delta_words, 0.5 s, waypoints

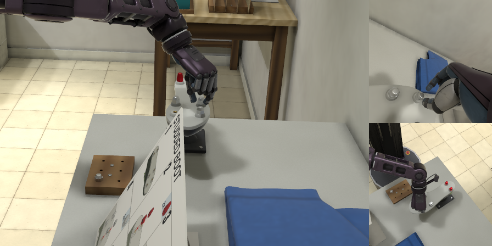R 55 510 1201, 1 100 0, 86 -1 -51, 6, tips 9 26 104, 14 52 105, 5 38 53, -9 36 47, -18 35 43. Base. Camera 1499, 2 43 90, 100 -4 0

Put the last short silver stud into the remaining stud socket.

R left 85 up 13 near 26 ccw 18 open 11t503493501i498508501m500499508r500497507l501497505 B500500500
